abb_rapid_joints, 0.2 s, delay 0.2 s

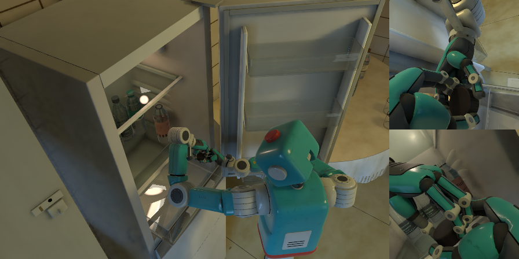R joints 74 -10 -98 82 -34 -36 -164, 296 267 1234, -13 99 4, 99 13 8, 30, tips 10 10 82, 16 50 83, 4 50 83, -7 26 44, -14 26 40. L joints 45 60 -3 98 99 -110 -47, 298 266 1236, 7 6 -100, -27 96 3, 25, tips 11 -11 82, 17 -46 83, 3 -46 82, -6 -28 37, -14 -27 34. Torso joints 554. Camera -506 291 2143, 73 -1 -69, -8 -99 -7
T_ROB_R: MoveAbsJ [74.2,-10.4,-98.1,82.2,-34.2,-36.2,-164.0], vmax, fine, tool0;
T_ROB_R: g_MoveTo 30.2;
T_ROB_R: Set_thumb [10.2,9.9,82.2];
T_ROB_R: Set_index [15.6,49.8,83.2];
T_ROB_R: Set_middle [3.7,50.2,83.1];
T_ROB_R: Set_ring [-6.5,26.5,44.1];
T_ROB_R: Set_little [-14.3,25.9,39.7];
T_ROB_L: MoveAbsJ [44.7,60.5,-2.7,98.1,98.7,-109.7,-47.5], vmax, fine, tool0;
T_ROB_L: g_MoveTo 25.4;
T_ROB_L: Set_thumb [11.2,-11.0,82.2];
T_ROB_L: Set_index [16.7,-46.2,83.4];
T_ROB_L: Set_middle [3.3,-46.5,82.3];
T_ROB_L: Set_ring [-6.4,-28.0,36.7];
T_ROB_L: Set_little [-14.4,-27.3,33.5];
Set_torso [554.4];

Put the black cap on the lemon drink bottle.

T_ROB_R: g_MoveTo 12.4;
T_ROB_R: Set_thumb [10.2,16.1,80.8];
T_ROB_R: Set_index [15.2,43.7,81.8];
T_ROB_R: Set_middle [3.7,47.0,81.6];
T_ROB_R: Set_ring [-6.6,26.5,44.1];
T_ROB_R: Set_little [-14.0,25.9,39.2];
T_ROB_L: MoveAbsJ [44.7,60.5,-2.8,98.0,98.7,-109.7,-47.5], vmax, fine, tool0;
T_ROB_L: g_MoveTo 10.3;
T_ROB_L: Set_thumb [10.3,-23.0,79.2];
T_ROB_L: Set_index [15.1,-39.1,81.5];
T_ROB_L: Set_middle [4.1,-41.3,80.3];
T_ROB_L: Set_ring [-6.5,-28.1,36.5];
T_ROB_L: Set_little [-14.0,-26.6,34.4];
